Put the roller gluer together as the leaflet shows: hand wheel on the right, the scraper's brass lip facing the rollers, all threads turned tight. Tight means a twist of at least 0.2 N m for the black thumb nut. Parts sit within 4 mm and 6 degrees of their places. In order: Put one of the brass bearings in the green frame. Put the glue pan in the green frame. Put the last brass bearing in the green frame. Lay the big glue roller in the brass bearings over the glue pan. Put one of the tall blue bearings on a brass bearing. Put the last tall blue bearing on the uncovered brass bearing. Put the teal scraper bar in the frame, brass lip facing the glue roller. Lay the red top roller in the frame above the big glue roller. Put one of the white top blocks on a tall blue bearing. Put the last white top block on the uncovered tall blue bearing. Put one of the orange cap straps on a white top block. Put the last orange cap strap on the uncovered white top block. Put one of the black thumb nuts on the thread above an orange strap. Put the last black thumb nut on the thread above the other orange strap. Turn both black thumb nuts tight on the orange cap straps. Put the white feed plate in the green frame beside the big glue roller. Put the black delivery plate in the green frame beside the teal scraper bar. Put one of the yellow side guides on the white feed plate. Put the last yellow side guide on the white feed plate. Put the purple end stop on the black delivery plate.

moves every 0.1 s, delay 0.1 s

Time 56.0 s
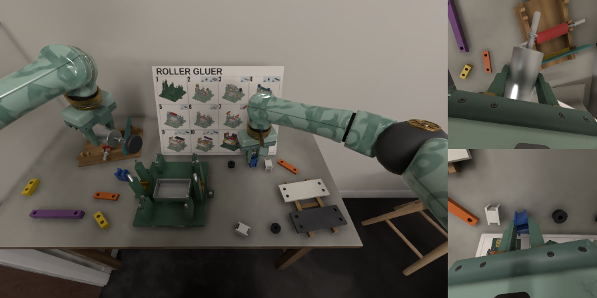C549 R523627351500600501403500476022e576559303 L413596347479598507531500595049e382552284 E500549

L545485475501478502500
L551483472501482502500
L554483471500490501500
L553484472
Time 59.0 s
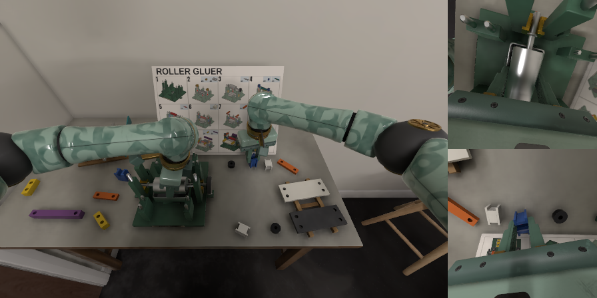C549 R523627351500600501403500476022e576559303 L459622322475597501501499600049e405560299 E500549

hold
hold
L500500499500500500510
L500500499500500500509
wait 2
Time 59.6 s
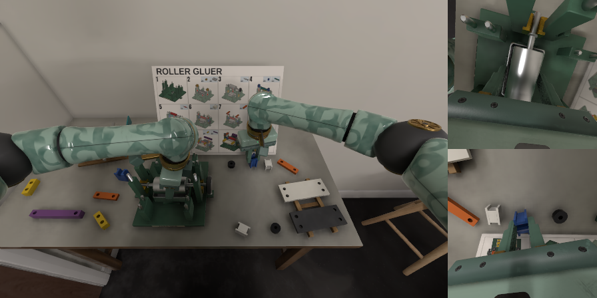C549 R523626351500600501403500476022e576559303 L459622322475597501501499600058e405560299 E500549

R499494499 L500493500
R499483499500501500500 L500481500e498490502
R494473495500502500500 L498470500
R484467488500503500500 L495464501500501499500
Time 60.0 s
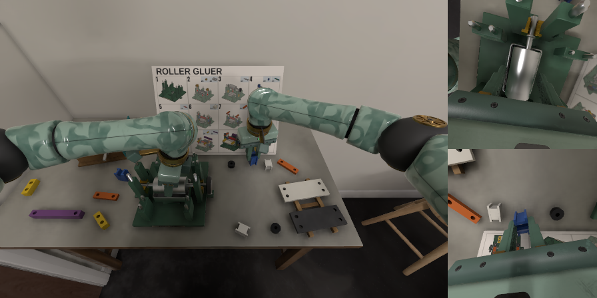C549 R523622351500600501403500477022e577557303 L459617322475597501501499600058e405558299 E500549

R474464482500504500500 L487460504500502497500
R467463477499506500500 L476456507499503495500
R463463474499506500500 L465460510499504494495
R462464474500506500500 L459470513499504494500
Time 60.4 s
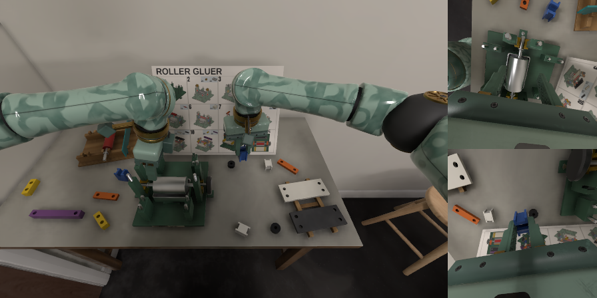C549 R510606343500600501401500484022e574548306 L451598325481598501504500600056e397546297 E500549

R462465474500507500500 L456484515499504495495e470503476
R461466473499507500500 L455499515499504495500
R462469473499506500500 L456515514499504494496
R464472474500505500500 L458529513500504494500
